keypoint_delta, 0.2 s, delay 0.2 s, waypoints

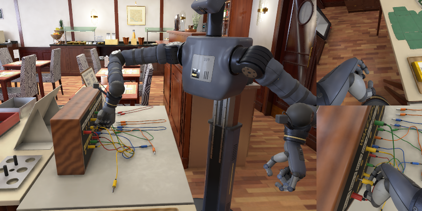R -293 459 1027, -45 65 -61, -4 67 74, 2, tips 18 34 106, 18 57 107, 7 45 62, -10 43 56, -22 42 51. L 354 446 627, -53 82 21, -32 -42 85, 11, tips 18 -29 107, 18 -66 107, 6 -43 74, -10 -41 66, -21 -39 60. Camera 635, 0 31 95, 100 -1 0

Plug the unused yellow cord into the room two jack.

R487496498497502502497496496t502512494i503488493m500499501r500501499l500500500 L500500500501502496498498504t499499499i500501500m500500500r500500500l500500500
